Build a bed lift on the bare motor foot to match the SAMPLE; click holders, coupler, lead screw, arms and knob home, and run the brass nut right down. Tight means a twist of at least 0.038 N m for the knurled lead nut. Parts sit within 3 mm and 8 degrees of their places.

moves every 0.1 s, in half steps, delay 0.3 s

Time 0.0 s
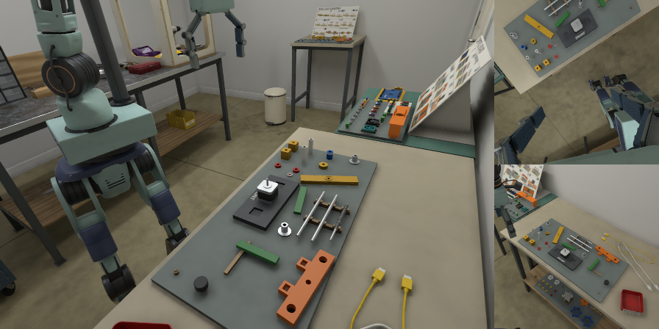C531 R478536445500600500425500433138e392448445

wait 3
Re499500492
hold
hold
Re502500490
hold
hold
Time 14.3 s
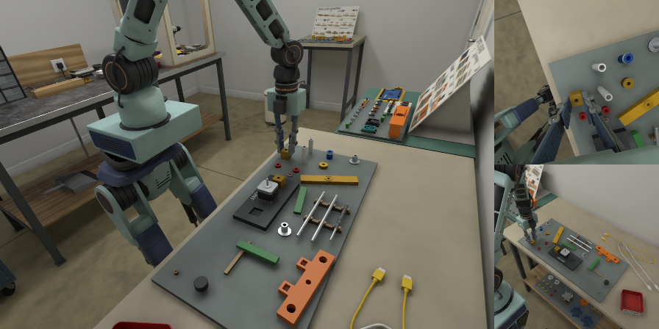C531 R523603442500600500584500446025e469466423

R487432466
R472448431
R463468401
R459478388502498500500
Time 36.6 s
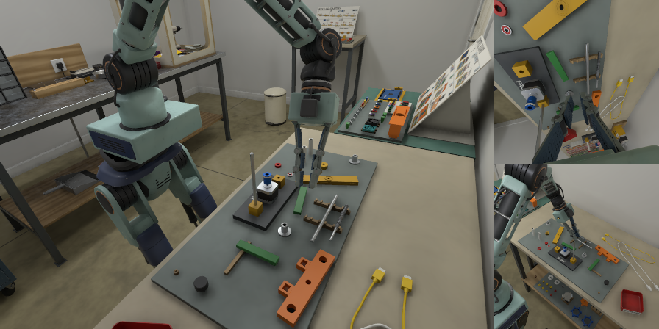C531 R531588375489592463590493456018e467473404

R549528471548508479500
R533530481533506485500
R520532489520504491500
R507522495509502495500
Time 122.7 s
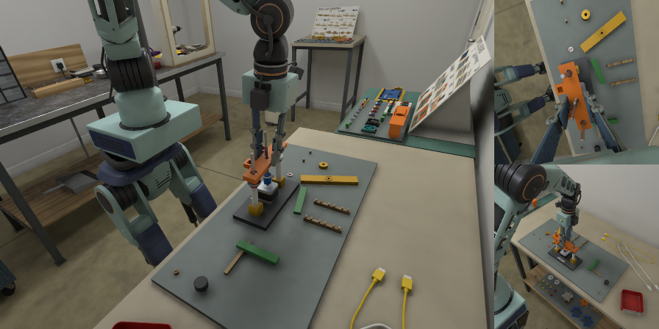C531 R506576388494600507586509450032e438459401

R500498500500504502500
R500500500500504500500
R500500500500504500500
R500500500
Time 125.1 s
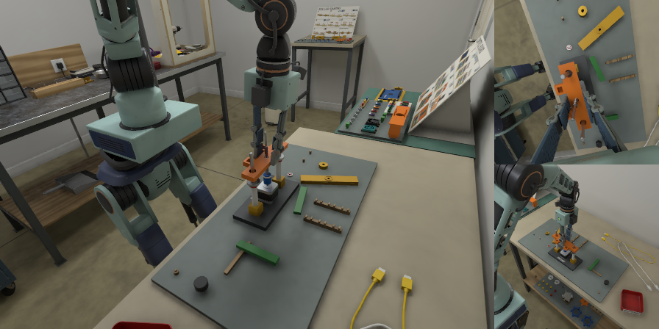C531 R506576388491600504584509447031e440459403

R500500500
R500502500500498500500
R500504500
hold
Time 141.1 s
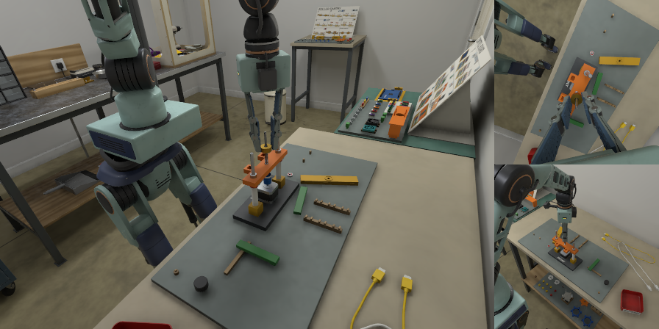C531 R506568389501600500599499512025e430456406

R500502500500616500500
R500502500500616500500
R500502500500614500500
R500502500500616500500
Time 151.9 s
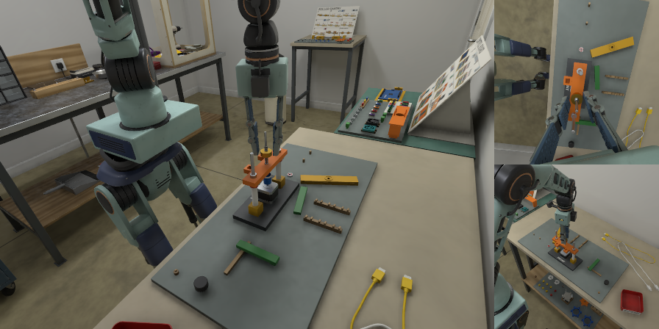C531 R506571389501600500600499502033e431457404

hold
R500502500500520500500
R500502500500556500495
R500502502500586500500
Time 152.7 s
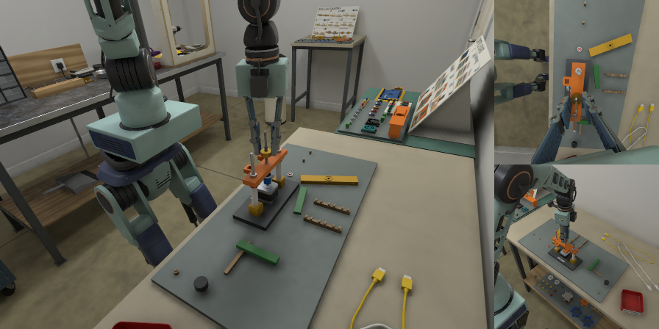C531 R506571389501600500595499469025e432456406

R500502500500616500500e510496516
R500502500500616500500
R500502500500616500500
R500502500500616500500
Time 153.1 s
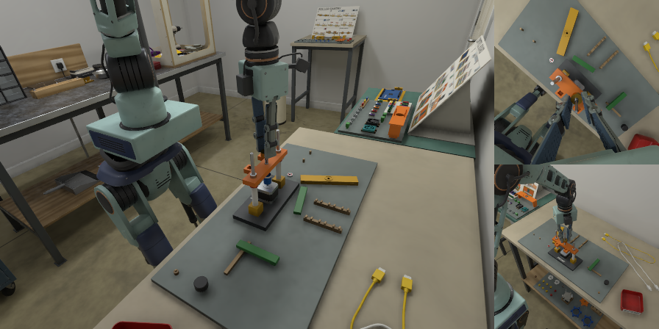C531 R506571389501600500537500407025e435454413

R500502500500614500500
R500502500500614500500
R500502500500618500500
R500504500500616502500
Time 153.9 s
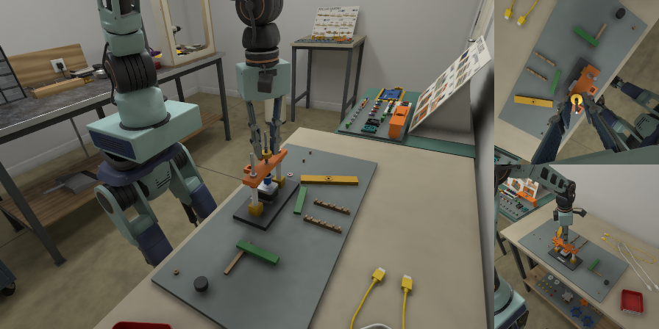C531 R506572389500600500402500481025e439453420

R500504500500616500500
R500502500500608500500
R500502500500598500500
R500502500500572500500
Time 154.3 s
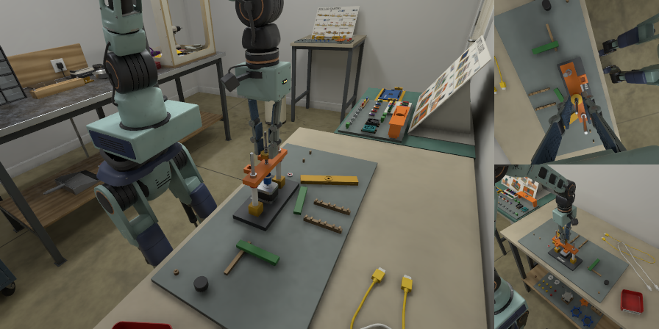C531 R506572389501600500424501565025e441452422

R500502500500532500500
hold
hold
R500502500500498500514
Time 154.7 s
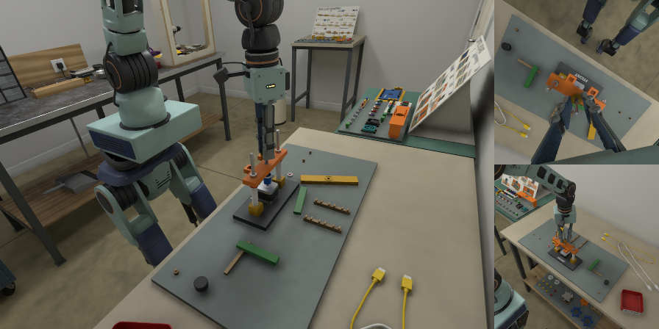C531 R506572389501600500477500597025e442452424

R500502500500500500508
hold
R500500500
hold
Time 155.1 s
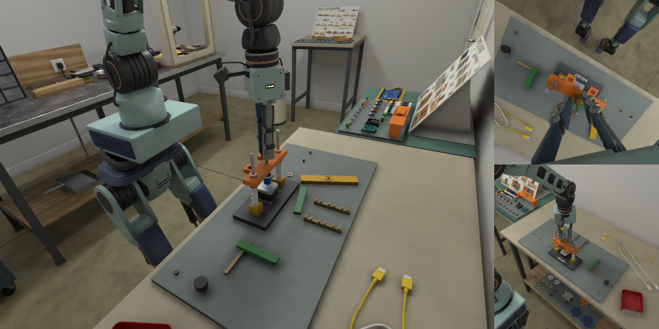C531 R506573389501600500477500597032e442452424

hold
hold
hold
R500500500500494500500
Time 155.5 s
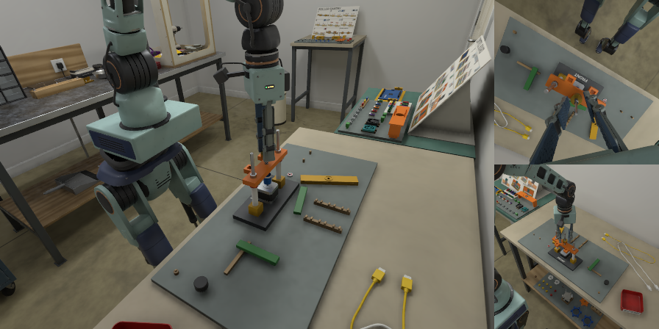C531 R506573389501600500477500597033e442452424

R500500500500462500500
R500500500500428500500
R500500500500404500500
R500500500500390500500
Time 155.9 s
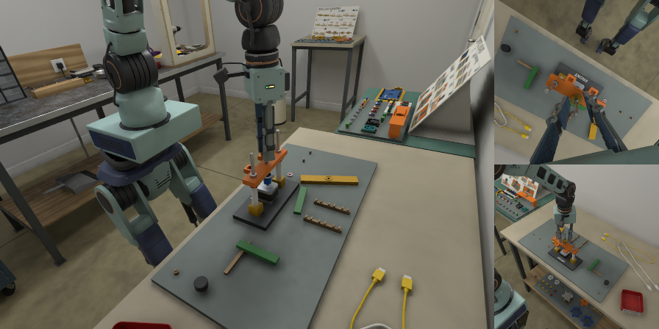C531 R506573389501600500465500594033e442452424

R500500500500382500500
R500500500500384500500e491502482
R500500500500384500500
R500500498500386500500
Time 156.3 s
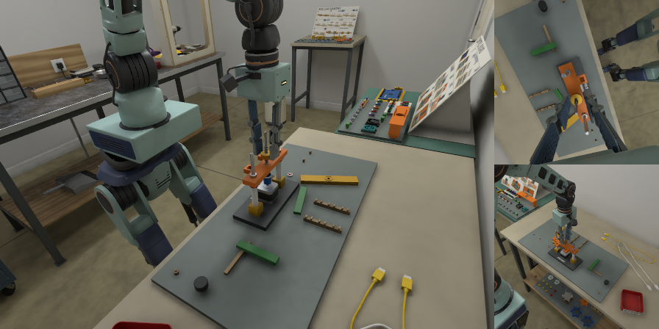C531 R506573389501600500408501540033e441452422

R500500500500386500500
R500500500500382500500
R500500500500384500500
R500500500500382500500
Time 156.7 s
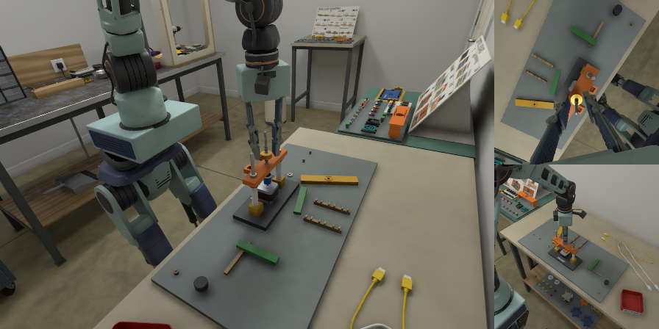C531 R506573389501600500411501455033e439453418

R500500500500384500500e489504478
R498500500500386500500
R498500500500386500500
R500500502500382500500
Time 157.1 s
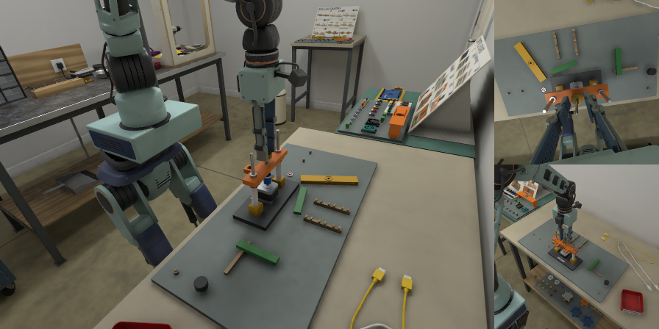C531 R506573389501600500479500402033e437453415

R502500500500382500500
R500500498500384500500e487510470
R500500498500384500500
R500500500500386500500
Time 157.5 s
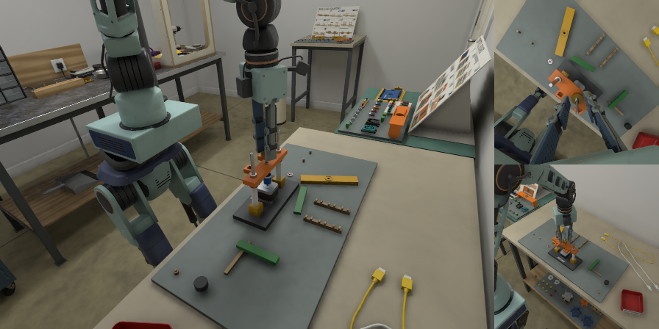C531 R506572389501600500553500415033e435454412

R500500500500398500500
R500500500500414500488
R500500500500448500500
R500500500500484500500
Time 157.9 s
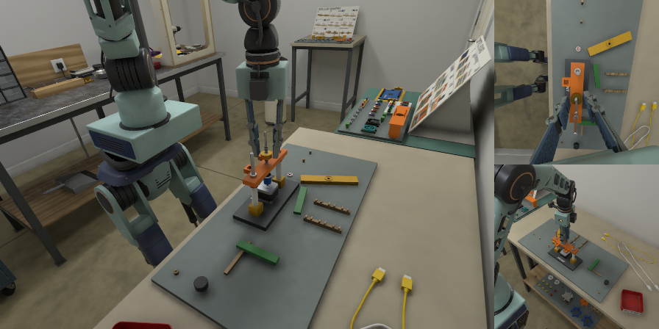C531 R506572389501600500599499484033e432456405

hold
R500500500500506500500
R500502502500536500495e503496507
R500502502500572500500
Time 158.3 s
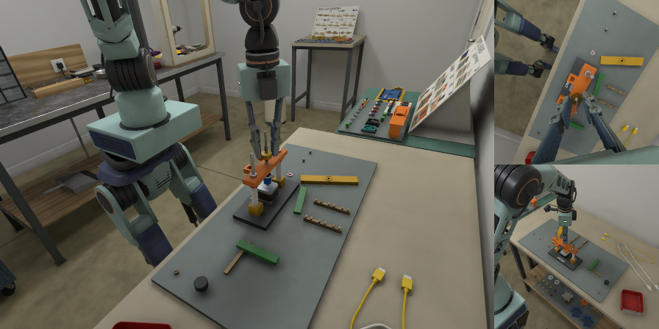C531 R506572389501600500599499516025e431458402

R500502500500596500500
R500502500500610500500
R500502500500616500500
R500502500500616500500
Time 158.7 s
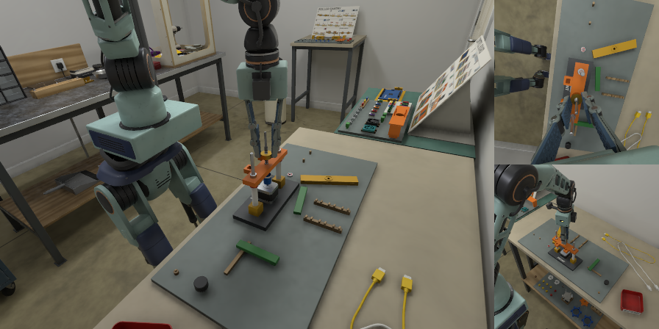C531 R506572389501600500595499470025e433456406

R500502500500616500500
R500502500500616500500
R500502500500616500500
R500502500500616500500
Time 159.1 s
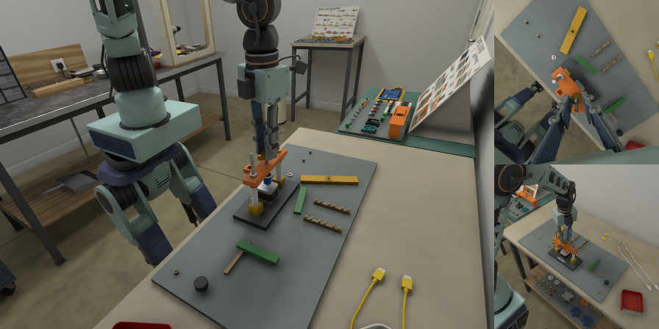C531 R506573389501600500547500412025e435454411

R500502500500616500500e509500509
R500502500500616500500
R500502500500616500500
R500504500500618500500
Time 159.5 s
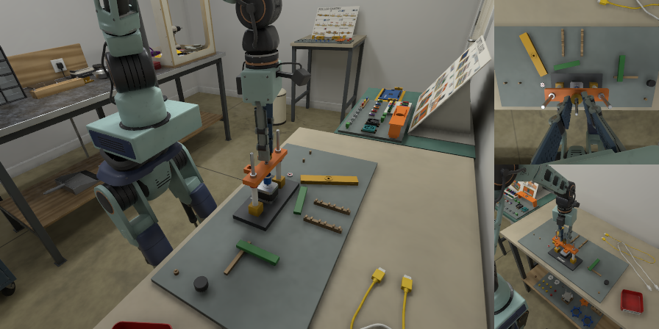C531 R506573389501600500451500413025e438453416

R500504500500616500500
R500504500500614500500
R500504500500616500500
R500504500500618500500
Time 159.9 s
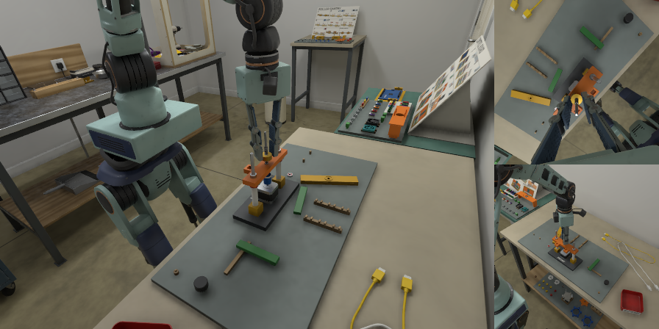C531 R506573389501600500404501472025e440453419

R500504500500616500500
R500504500500616500500
R500504500500604500500
R500504500500586500500
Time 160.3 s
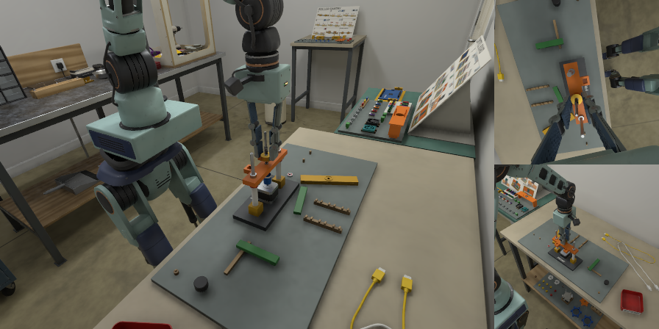C531 R506574389501600500417501556025e442453422

R500502500500552500500
R500502500500518500500
hold
hold
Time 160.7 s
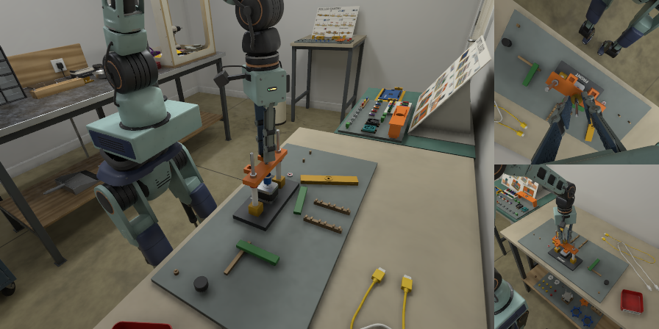C531 R506574389501600500475500597025e443452424

R500502500500500500515
R500502500500500500508
hold
hold
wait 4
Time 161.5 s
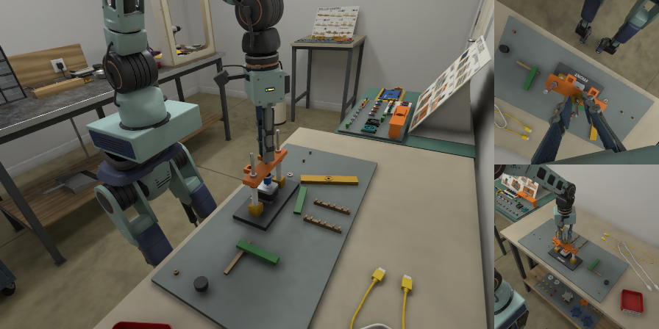C531 R506574389501600500477500597025e443452424

R500500500500480500500e495502491
R500500500500446500500
R498500500500416500500
R500500502500394500500
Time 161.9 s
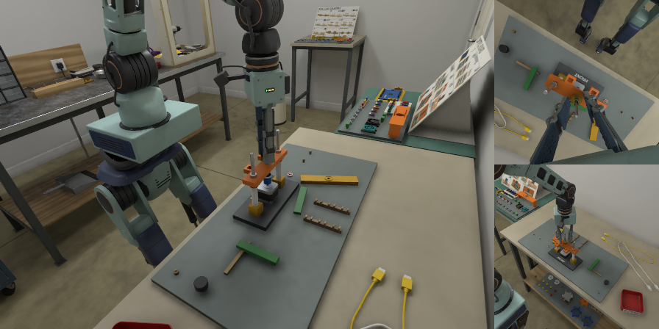C531 R506574389501600500477500597033e443452424

R500500500500388500500
R500500498500382500500
R500500500500382500500
R500500500500384500500
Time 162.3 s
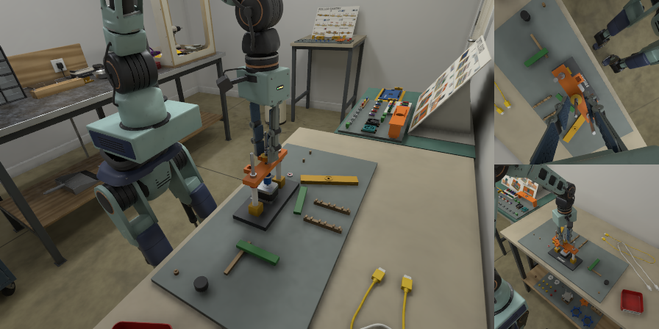C531 R506574389501600500427501569033e442453422

R500500500500384500500e491502480
R500498500500382500500
R500500500500384500500
R500500500500384500500
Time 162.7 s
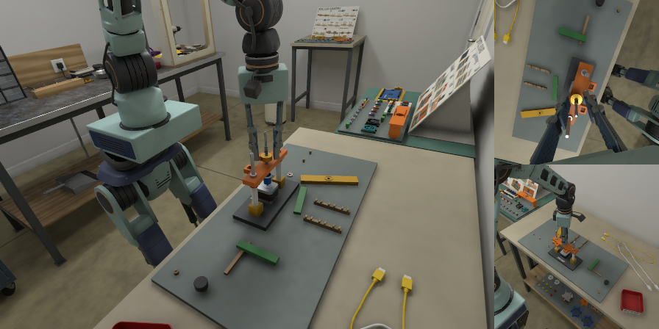C531 R506574389501600500401501488033e441453420

R500500500500382500500
R500500500500384500500
R500500500500384500500e488506476
R500500498500384500500
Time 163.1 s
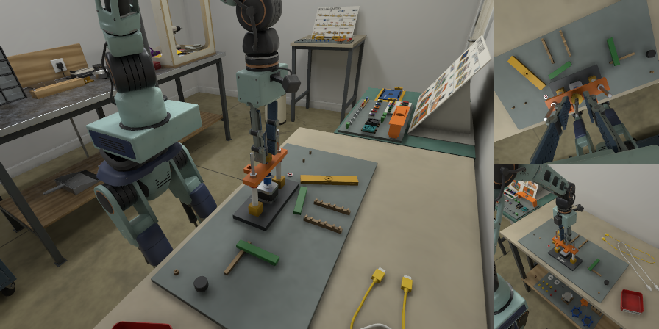C531 R506574389501600500457500410033e438453415

R500500498500382500500
R500500500500382500500
R500500502500384500500
R500500500500384500500e483512465
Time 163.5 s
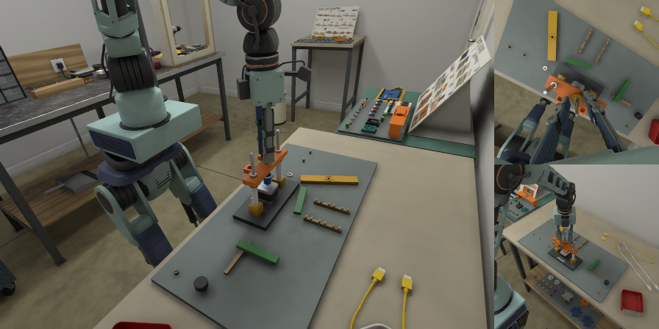C531 R506574389501600500542500409033e435455410

R500500500500392500500
R500500500500404500500
R502502500500430500488
R500500500500468500500
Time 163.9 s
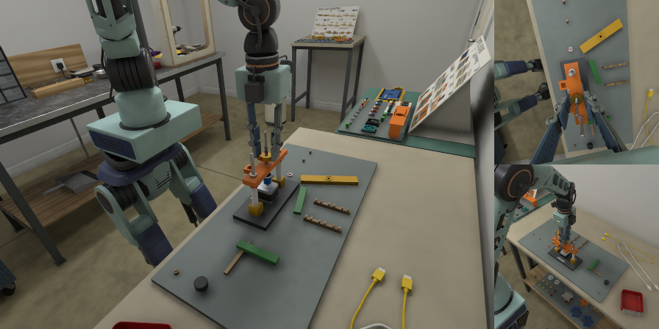C531 R506574389501600500597499475033e432457403

R500500500
hold
hold
R500500500500502500495
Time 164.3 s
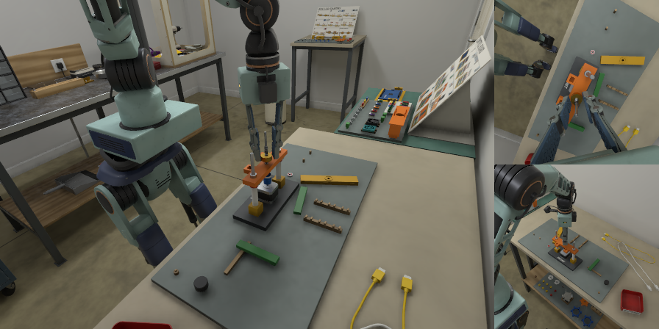C531 R506574389501600500599499517025e431458401

R500500502500520500500
R500500502500554500500
R500502500500586500500
R500502500500606500500
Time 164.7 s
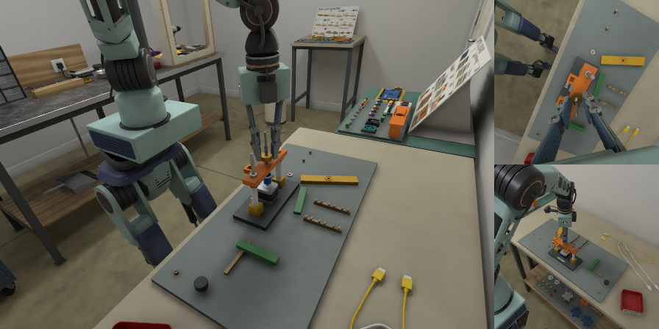C531 R506574389501600500599499514025e431458401

R500502502500614500500
R500502502500618500500
R500502500500616500500
R500502500500616500500e509496518
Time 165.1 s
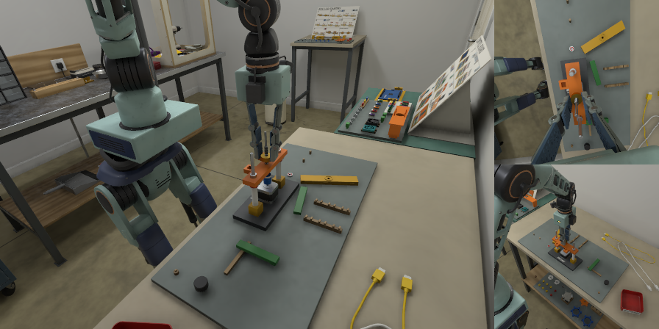C531 R506574389501600500586499450025e434456406

R500502500500616500500
R500502500500618500500
R500502500500614500500
R500502500500618500500
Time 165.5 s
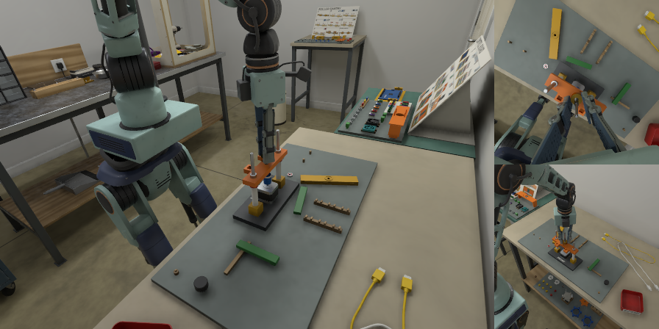C531 R506575389501600500504500400025e437454413

R500502500500616500500
R500502500500614500500
R500502500500616500500
R500502500500616500500
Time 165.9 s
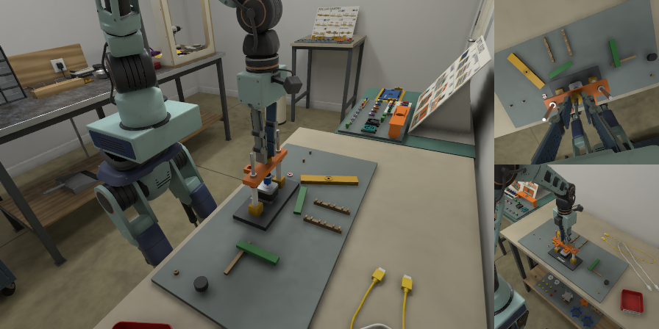C531 R506575389501600500433500426025e439454416

R500502500500614500500
R500502500500616500500
R500502500500616500500e505500507
R500502500500618500500
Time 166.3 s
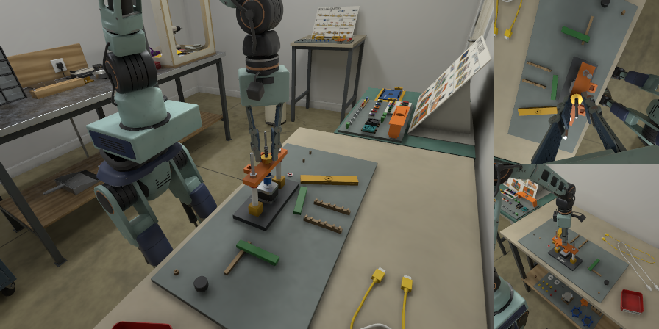C531 R506575389501600500401501515025e442453420

R500502500500612500500
R500502500500598502500
R500502500500570500500
R498502500500532500500
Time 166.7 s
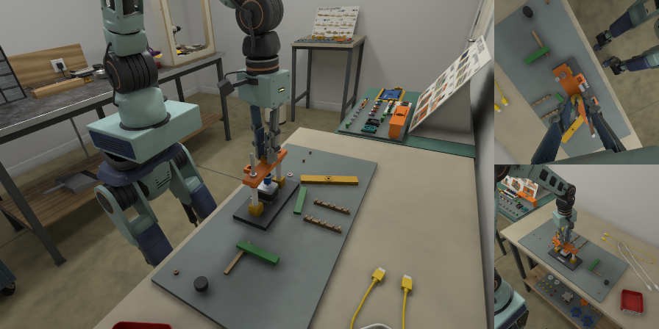C531 R506575389501600500439500579025e443453422

hold
hold
R500502500500500500514
R500502500500500500508
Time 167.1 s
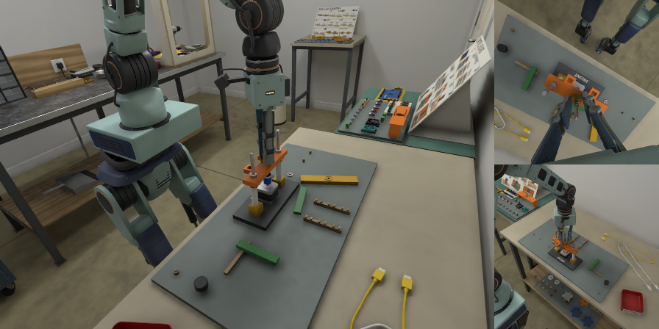C531 R506576389501600500477500597025e444453423

R500500500
hold
R500498500500494500500
R500500500500464500500
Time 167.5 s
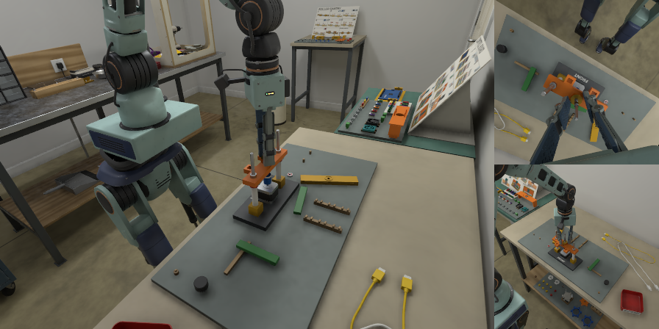C531 R506576389501600500477500597033e444453423

R500500500500432500500
R500500500500408500500
R500500500500394500500
R500500500500390500500
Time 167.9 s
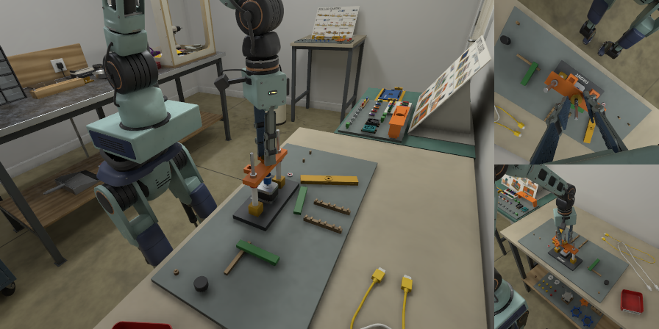C531 R506576389501600500460500592033e444453423

R500500500500390500500e491502482
R500500500500390500500
R500500498500390500500
R500500500500390500500
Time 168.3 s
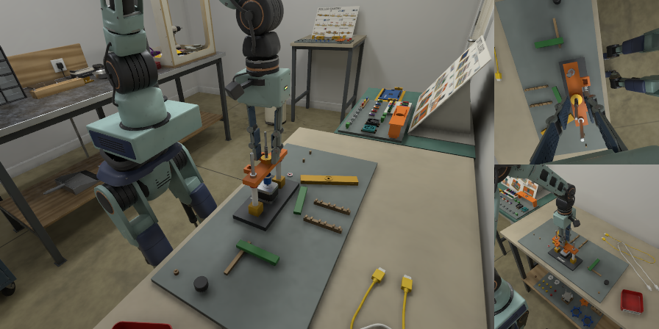C531 R506576389501600500406501535033e442453421

R500500500500390500500
R500500500500390500500
R500500500500388500500
R500500500500388500500e490504476
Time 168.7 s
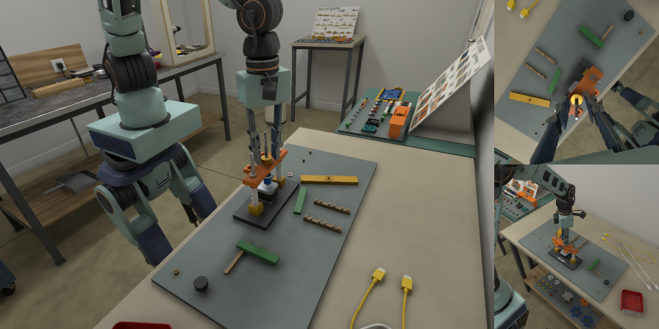C531 R506575389501600500411501454033e440453418

R500500500500390500500
R498500500500390500500
R500500502500388500500
R500500500500388500500
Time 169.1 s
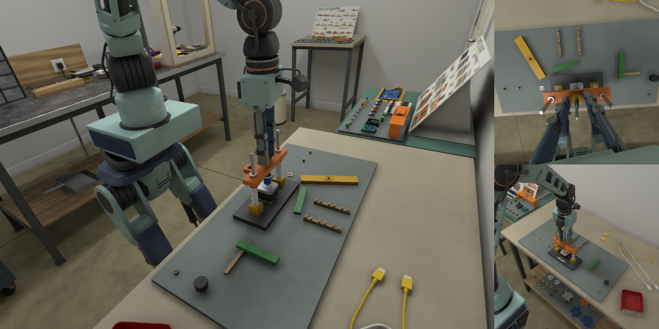C531 R506575389501600500475500403033e438454414

R500500498500388500500
R500500500500390500500e487512470
R500500500500390500500
R500500500500390500500
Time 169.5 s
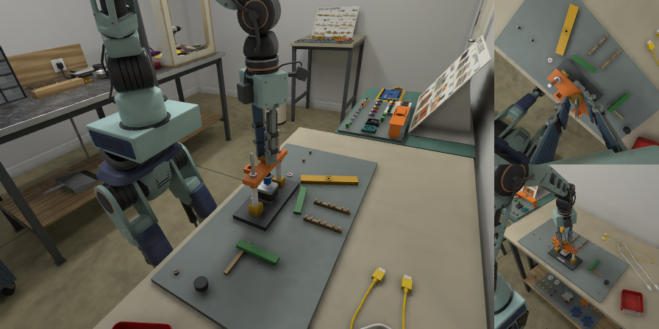C531 R506575389501600500556500417033e436455410

R500500500500388500500
R500502500500388500500e482518459
R500500500500390500500
R500500498500392500500
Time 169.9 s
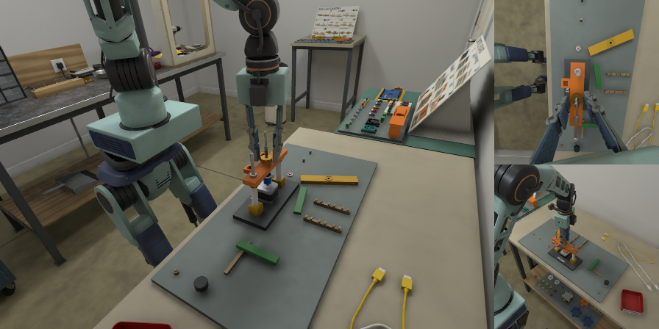C531 R506575389501600500599499486033e433457404

R500500500500394500500
R500500500500402500500
R500500500500418500488
R500500500500450500500
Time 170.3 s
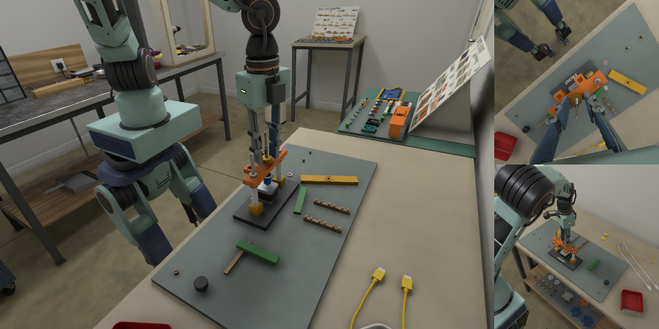C531 R506575389501600500576499564033e429461395

hold
hold
hold
R500500500500500500495
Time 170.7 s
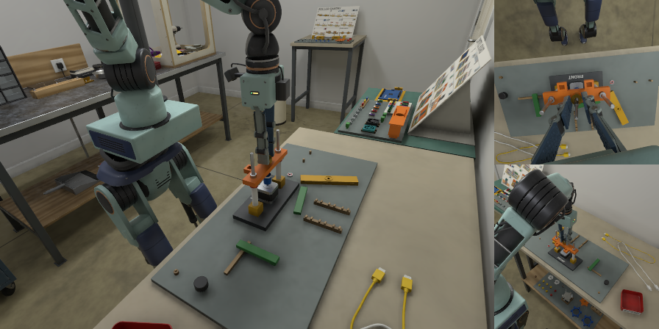C531 R506575389501600500536500593025e426466388

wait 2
R500502500500534500500
R500502500500568500500
R500502500500588500500
R500502500500598500500e515480535
R500502500500606500500
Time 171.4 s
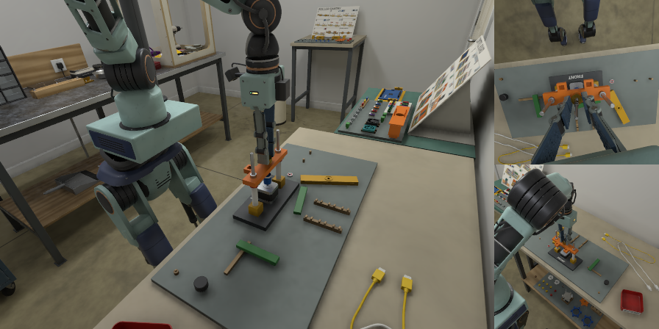C531 R506575389501600500552500585025e428464391

R500502500500606500500
R500502500500604500500
R500502500500604500500
R500502500500604500500
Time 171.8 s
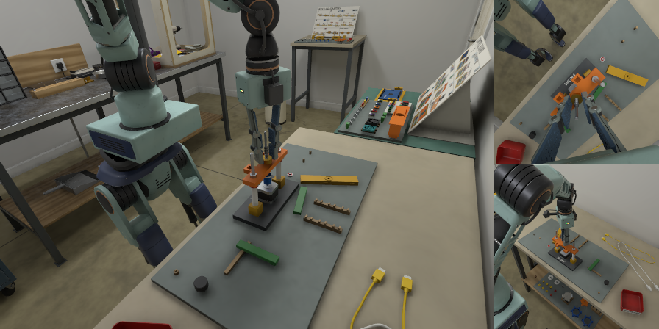C531 R506576389501600500596499526025e431459399

R500502500500604502500
R500504500500602502500
R500504500500604500500
R500504500500606500500
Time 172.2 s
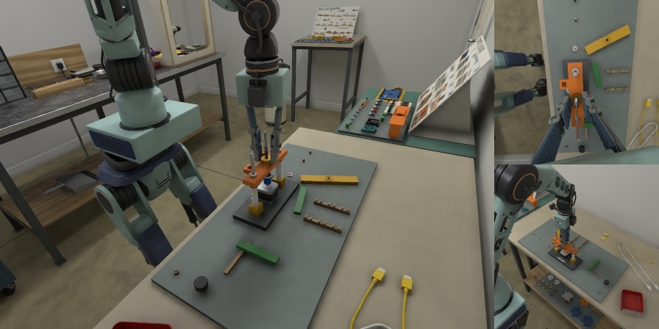C531 R506576389501600500591499458025e434457405

R500504500500604500500
R500504500500604500500e508496513
R500502500500602500500
R500502500500594500500
